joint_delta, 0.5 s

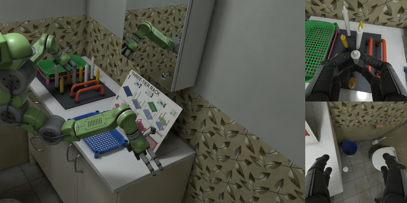R joints 55 -9 64 66 35 -110 91, 390 -639 142, 28 -41 -86, -40 -87 29, 126, tips 18 -74 147, 18 74 147, -18 74 147, -18 -74 147. L joints -5 -8 57 76 147 106 -123, 631 147 166, 60 -6 -79, -9 -100 0, 12, tips 18 13 145, 18 -16 145, -18 -4 145, -18 4 145. Torso joints 747. Base. Camera -521 -1215 1142, 70 47 -54, 62 -77 14

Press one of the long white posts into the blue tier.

Ri500500500m500500500 L429550610444396674416488t500461470i500554451m500549448r500452448 B500500500
